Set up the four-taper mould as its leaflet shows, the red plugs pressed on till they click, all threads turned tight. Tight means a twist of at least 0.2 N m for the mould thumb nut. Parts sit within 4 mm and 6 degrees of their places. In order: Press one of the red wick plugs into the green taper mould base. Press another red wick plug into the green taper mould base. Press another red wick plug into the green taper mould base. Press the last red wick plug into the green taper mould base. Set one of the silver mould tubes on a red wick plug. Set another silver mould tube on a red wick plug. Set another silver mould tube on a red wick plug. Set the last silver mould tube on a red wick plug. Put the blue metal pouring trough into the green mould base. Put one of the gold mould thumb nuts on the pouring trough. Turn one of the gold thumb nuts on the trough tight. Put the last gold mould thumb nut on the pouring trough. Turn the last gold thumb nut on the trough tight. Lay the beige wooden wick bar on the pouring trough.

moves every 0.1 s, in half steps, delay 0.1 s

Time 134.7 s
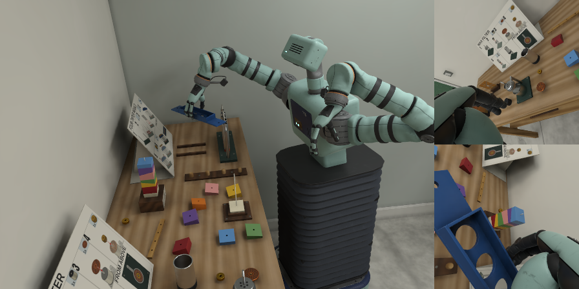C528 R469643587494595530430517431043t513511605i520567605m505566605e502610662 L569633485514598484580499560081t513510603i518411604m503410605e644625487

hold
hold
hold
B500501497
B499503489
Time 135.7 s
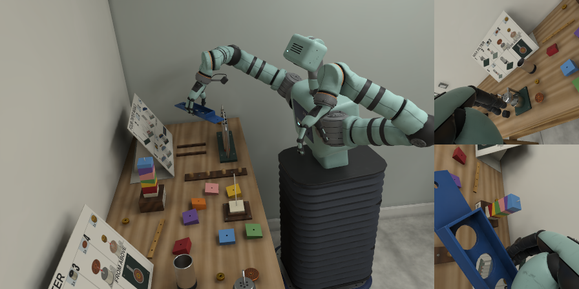C528 R470644597497595530423516439043t513511605i520567605m505566605e511610668 L559633485512598482586499552081t513510603i518411604m503410605e634625479

B497520431
B497522427
B497522424
B497522424
B498522427
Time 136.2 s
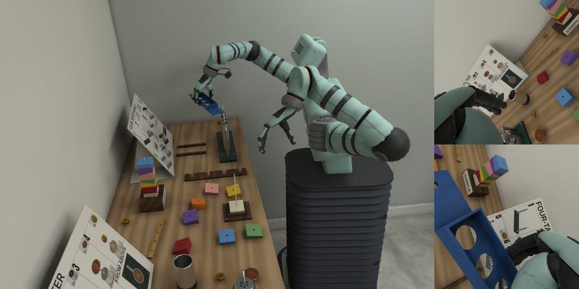C528 R477644621505595530409516461043t513511605i520567605m505566605e535610679 L533633489507598480596499527081t513510603i518411604m503410605e604625464

B498520431
R502496501 B497518437
B497516445
B498513455
B499510465
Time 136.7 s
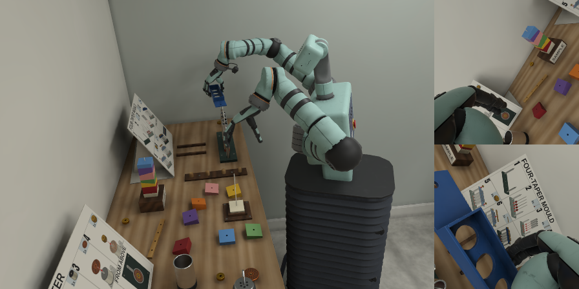C528 R488644642512595528402516485043t513511605i520567605m505566605e560610683 L510633500501598479600499502081t513510603i518411604m503410605e572625458

B499507477
B499503490
Rt501531492m500484495
hold
hold
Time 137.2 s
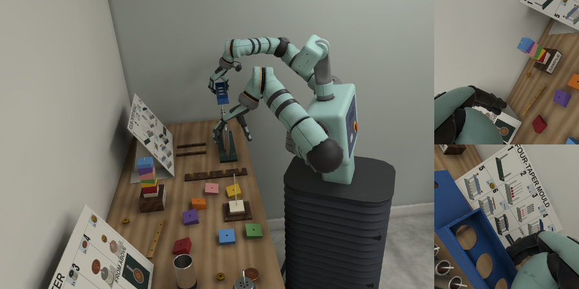C528 R493644647514595527402517493043t513511605i520567605m505566605e567610683 L504633504500598479600499495081t513510603i518411604m503410605e563625457

hold
hold
R503516500
R504538501
R503556503
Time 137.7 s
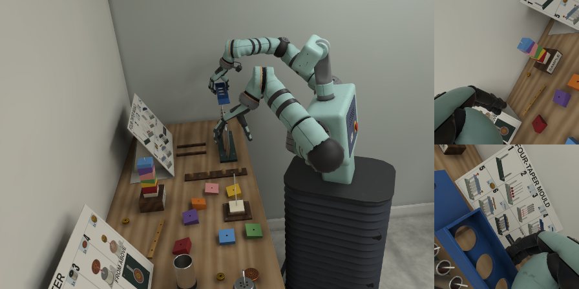C528 R493645647514595527402516493043t512511605i520567605m505566605e567611684 L504633504500598479600499495081t513510603i518411604m503410605e563625457

R503568503
R504562501
R504546501
R503522500
hold
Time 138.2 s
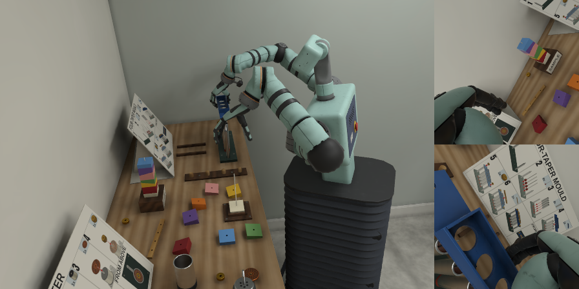C528 R493662647514595527402516493043t512511605i520567605m505566605e566618687 L504633504500598479600499495081t513510603i518411604m503410605e563625457

hold
Rt503531492
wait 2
R503496503
R503496503502500501500
hold
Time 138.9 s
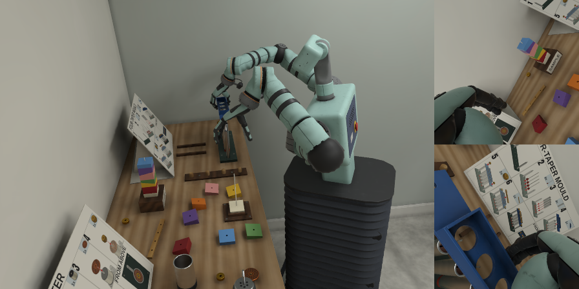C528 R493663647514595527402516493043t512511605i520567605m505566605e566619687 L504633504500598479600499495081t513510603i518411604m503410605e563625457

hold
R506510500500502503500
R506524500
R504528501502502501500
R504528501t504531491i498485497
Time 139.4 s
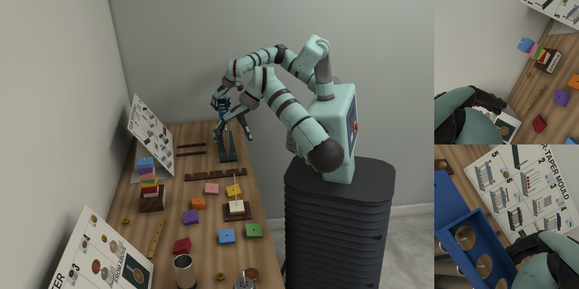C528 R493666647513595527401515494043t512511605i520567605m505566605e566620688 L504633504500598479600499495081t513510603i518411604m503410605e563625457

R504516501
R503502500
hold
hold
hold
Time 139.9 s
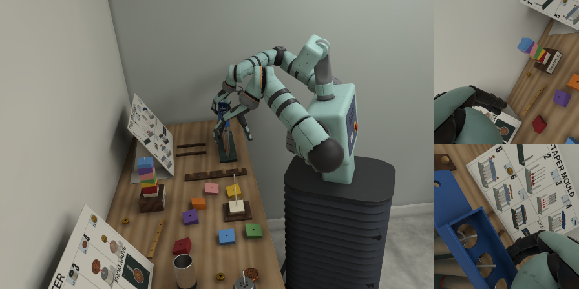C528 R493670647513595528401515494043t514511604i519567605m505566605e565622688 L504633504500598479600499495081t513510603i518411604m503410605e563625457

R503498503500496500500
R503500503498492499500
R503502503
R504506501
R504508501t501531492
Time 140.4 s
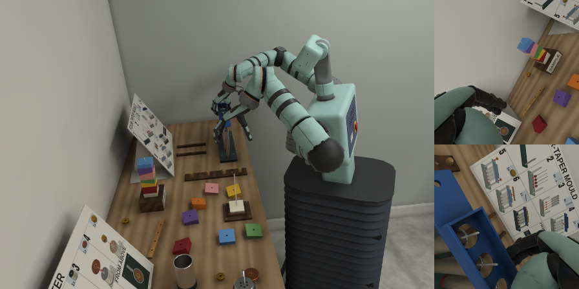C528 R493671648512595528402516491043t514511604i519567605m505566605e565623689 L504633504500598479600499495081t513510603i518411604m503410605e563625457

R503508500
R503506500
R503508500
R503508500
R504508501
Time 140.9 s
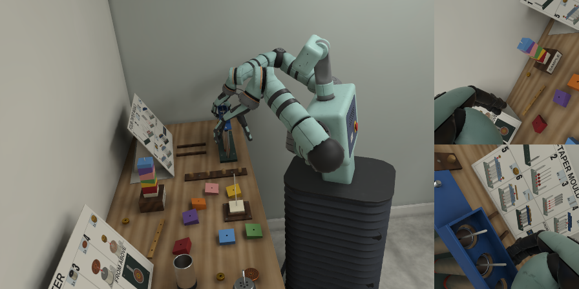C528 R493674648512595528402516491043t513511604i519567605m505566605e565624690 L504633504500598479600499495081t513510603i518411604m503410605e563625457

R504506501
R503506500
R503502500
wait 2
Rt500516498i500492499m500492498
Rt500501500i500500501m500499500
Rt500499500i500501500m500501500
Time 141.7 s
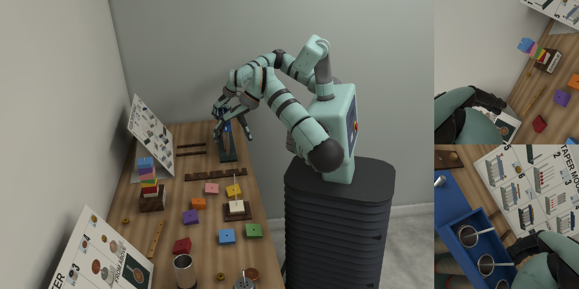C528 R494677648512595528402516491044t513510605i519567605m505566605e565626690 L504633504500598479600499495081t513510603i518411604m503410605e563625457

Rt500499500i500502500m500502500
Rt500499500m500502500
Rt500498500i500502500m500502500
Rt500492500i500508500m500507500
R502494501i500509500m500508500
R502482501i500505500
R504466501t499499500
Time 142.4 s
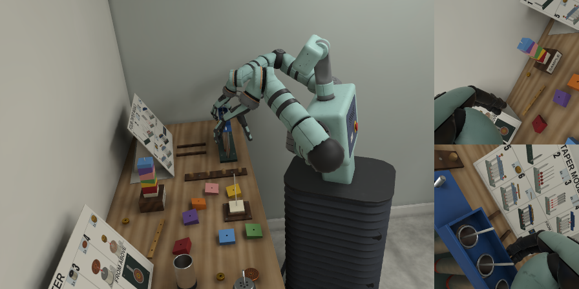C528 R494676648512595528402516491060t513503605i520576606m505574606e565626690 L504633504500598479600499495081t513510603i518411604m503410605e563625457

R504450501i500499500
R503442500
R503446500
R503456500
R502474501
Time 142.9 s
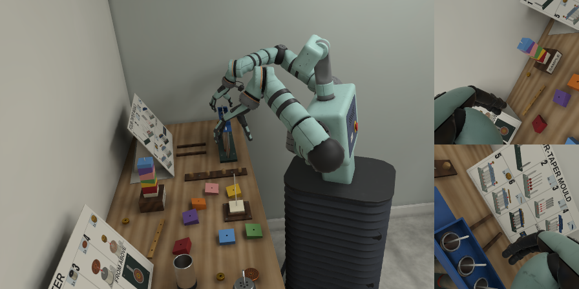C528 R494664648512595528402516491063t513502605i520577606m505577606e566620688 L504633504500598479600499495081t513510603i518411604m503410605e563625457

hold
hold
hold
R504498501i500501500m500499500
Rt500497500i498504500m499489497
Rt500493500i496508500m499470485
